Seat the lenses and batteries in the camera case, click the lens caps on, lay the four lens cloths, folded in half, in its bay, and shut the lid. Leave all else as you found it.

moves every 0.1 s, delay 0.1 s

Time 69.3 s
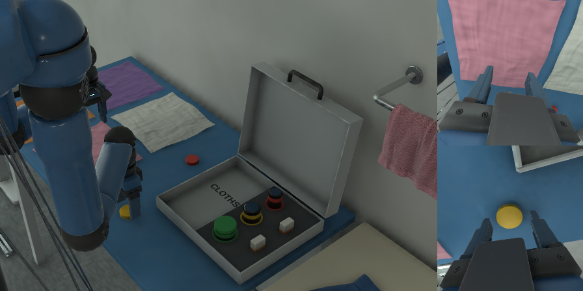C538 R439798559500600499558499419070e430735480 L407773626500600499581500558060e366736562

R500508500
R500502500
hold
hold
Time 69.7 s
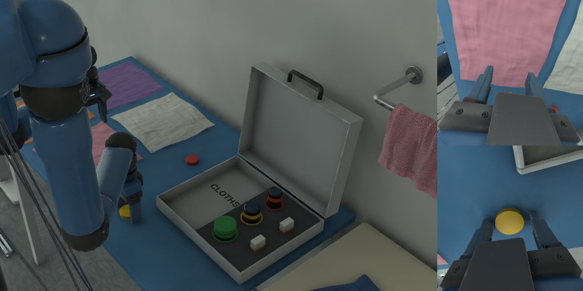C538 R439800559500600500558500419070e430735480 L407773626500600499582500558060e366736562

R500500500500500500460
R500500500500500500460
R500500500500500500460
hold
R500499500500500500460
R500499500500500500460
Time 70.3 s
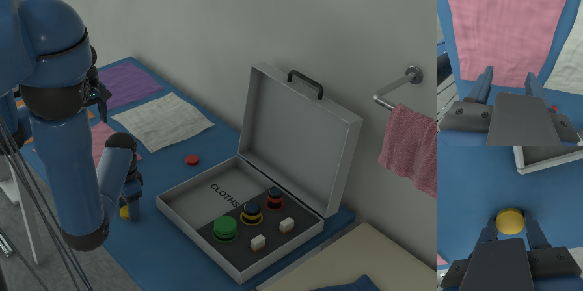C538 R439800559500600500558500419049e430735480 L407773626500600499582500558060e366736562

R500500499500500500490
R500500499500500500490
R500500500500500500490
hold
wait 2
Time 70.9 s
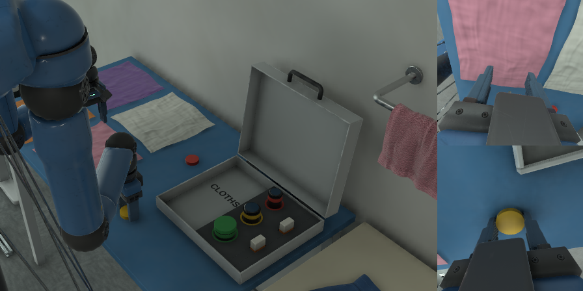C538 R439800559500600500558500419048e430735480 L407773626500600499582500558060e366736562

hold
R500493500
R500485500
R500478500
R501472500
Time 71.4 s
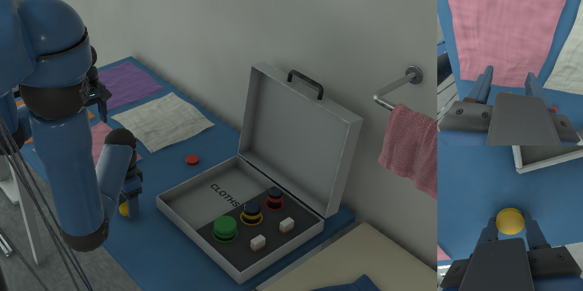C538 R439794559500600500558500419048e430735479 L407773626500600499582500558060e366736562

R503466499501500500500
R508463498
R522473497
R535485495
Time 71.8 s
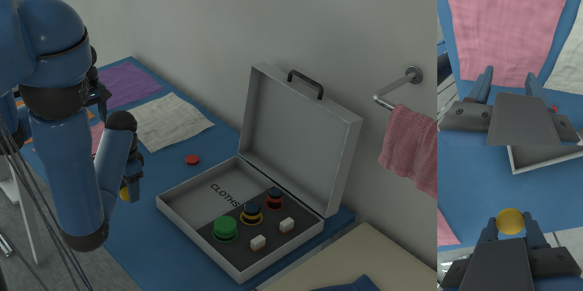C538 R444780558500600501558501419048e430735480 L407773626500600499582500558060e366736562

R541493494
R542497494
R542499494
R542499494
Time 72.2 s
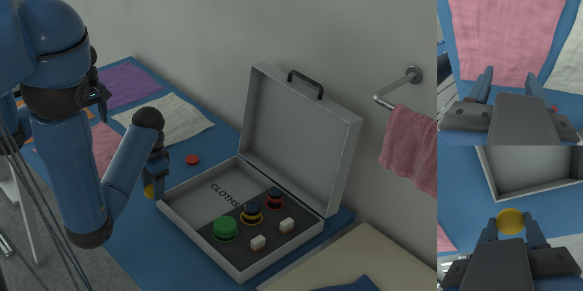C538 R463778555499600501558501419048e432735482 L407773626500600499582500558060e366736562

R543498494
R543498494
R543498494
R543498494
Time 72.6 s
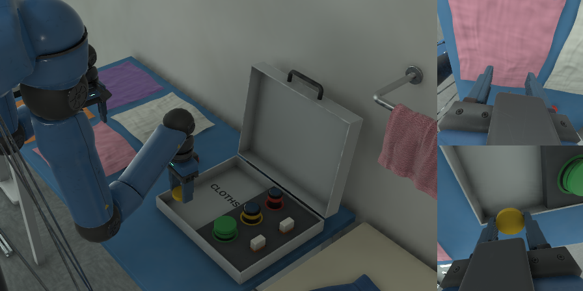C538 R482777552499600501558501419048e438734487 L407773626500600499582500558060e366736562

R542498494
R542498494
R542498494
R542498494
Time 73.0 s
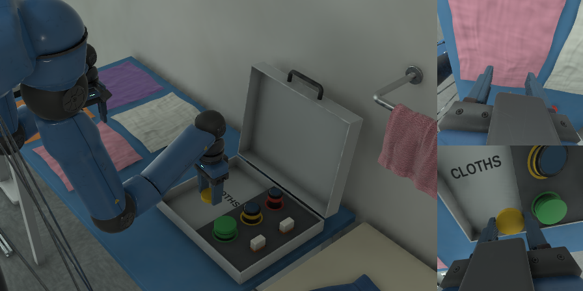C538 R501777549499600501558501419048e446732492 L407773626500600499582500558060e366736562

R542498494
R541499494
R536502495
R528505496
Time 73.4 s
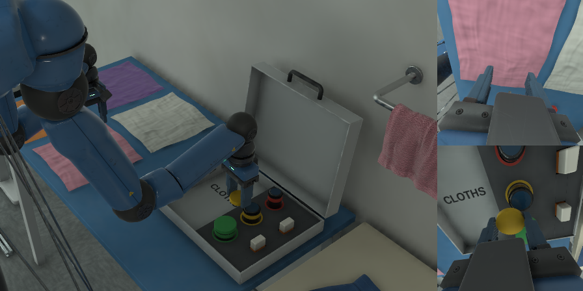C538 R518777546499600501558501419048e457729497 L407773626500600499582500558060e366736562

R517509497
R508511499
R502507500
R500502500
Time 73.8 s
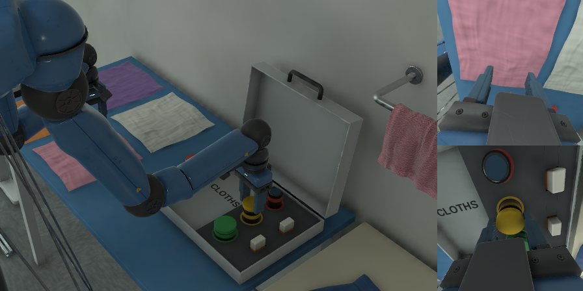C538 R524781545500600501558501419048e460727497 L407773626500600499582500558060e366736562

hold
hold
R500500500
R500502499
R500503499
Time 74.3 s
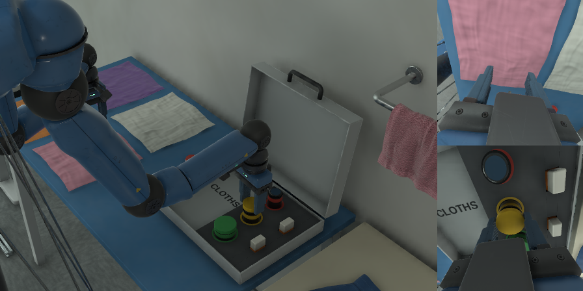C538 R523781545500600501558501419048e459728497 L407773626500600499582500558060e366736562

R499504500
R499504500
R500505500
R500506500
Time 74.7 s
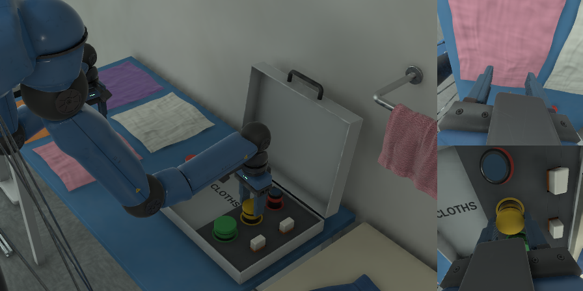C538 R523783545500600501558501419048e459728497 L407773626500600499582500558060e366735562

R500507500
R500509500
R500511500
R500512500
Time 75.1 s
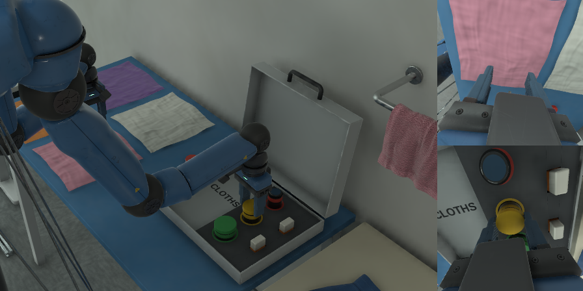C538 R523783545501600501558500419048e460727497 L407773626500600500582500558060e366735561

R499512500
L502500501
hold
hold
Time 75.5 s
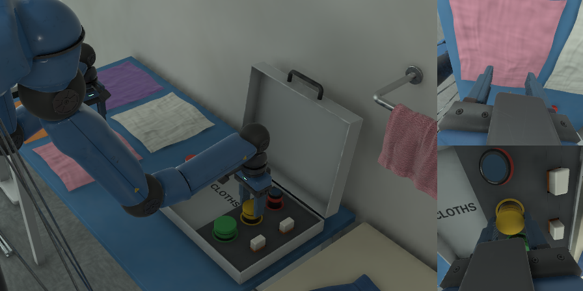C538 R523783545501600501558500419048e459727497 L407773626500600500582500558060e366735561

R499511499
R499509500
R499506500
R499503500
R499500500
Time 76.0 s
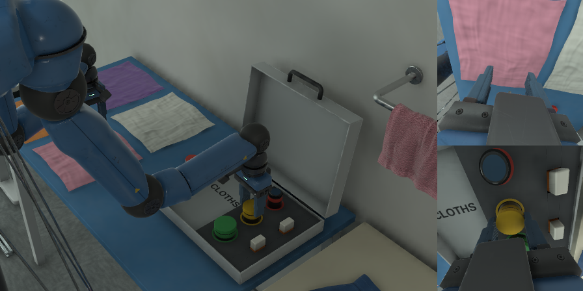C538 R523783545501600501558500419048e459728497 L407773626500600500582500558060e366736562

R499498500
R499496500
R500495500
R500496500
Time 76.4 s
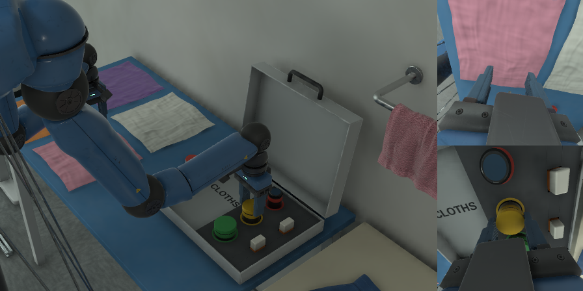C538 R523782545500600501558501419048e459728497 L407773626500600499582500558060e366736562

hold
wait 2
R500501500
R500502500
R500503500
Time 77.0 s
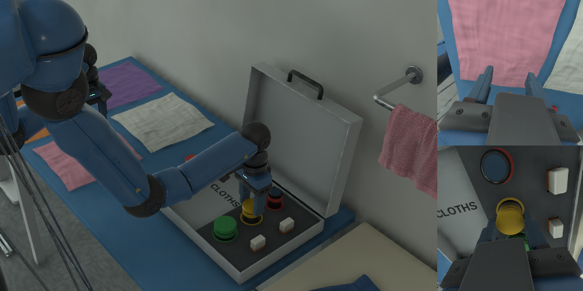C538 R523783545500600501558501419048e459728497 L408773626500600499582500558060e366736562

R500503500
hold
hold
hold
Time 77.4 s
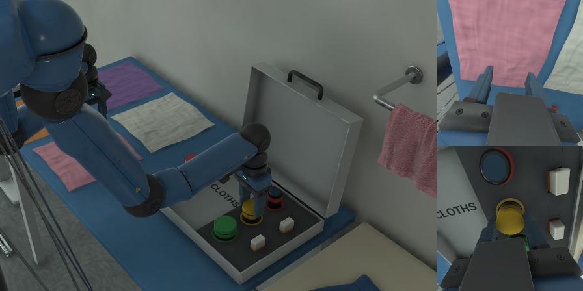C538 R523783545500600501558501419048e459728497 L407773626500600499582500558060e366735562

R500501500500500500516
hold
hold
hold
hold
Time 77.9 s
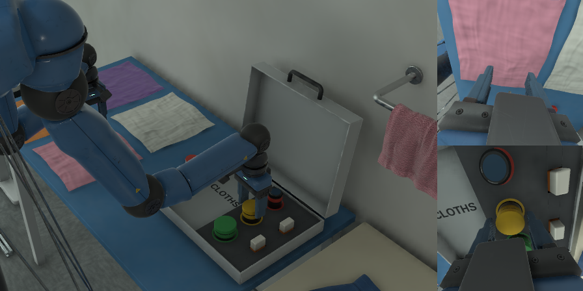C538 R523784545500600501558500419064e459728497 L407773626500600499582500558060e366736562

R500500499
hold
R500499500
hold
hold
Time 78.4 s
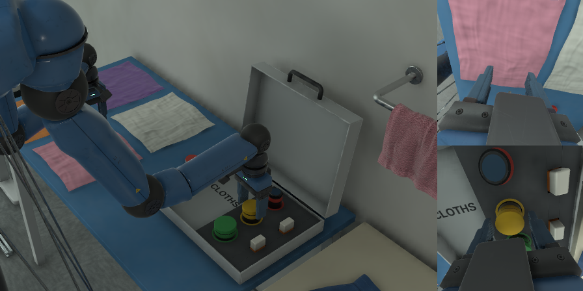C538 R523784545500600501558501419064e459728497 L407773626500600499582500558060e366736562

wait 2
R500493500
R499486500499500500500
R496481505
R493480513
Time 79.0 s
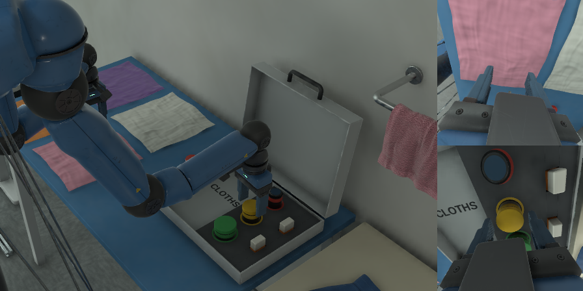C538 R523780545500600500558500419064e459727498 L407773626500600499582500558060e366736562

R487489524
R482500533
R480505537
R479505538
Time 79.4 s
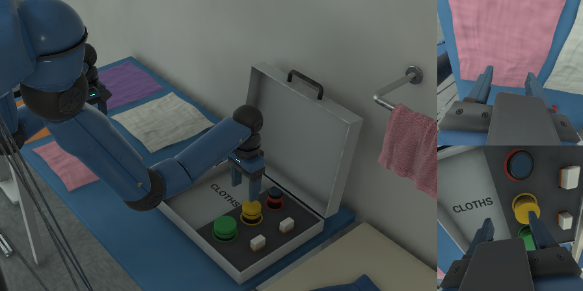C538 R517776557500600500558500419064e459726504 L407773626500600500582500558060e366736562

R479506538
R479506537
R480505537
R481505537
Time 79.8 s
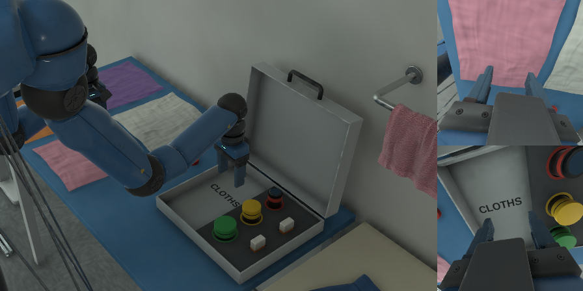C538 R508779574500600499558499419064e458722513 L407773626500600500582500558060e366736562

R482505532
R485504526
R489503520
R492502514
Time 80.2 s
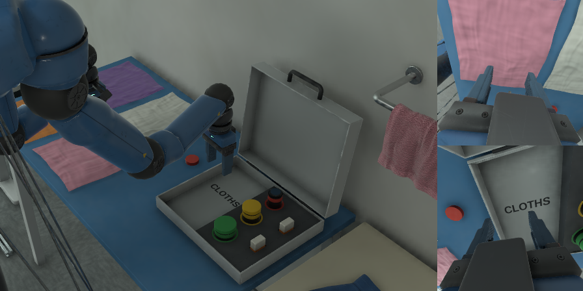C538 R501781588500600499558499419064e458717521 L407773626500600499582500558060e366736562

R496501507
hold
hold
hold
hold
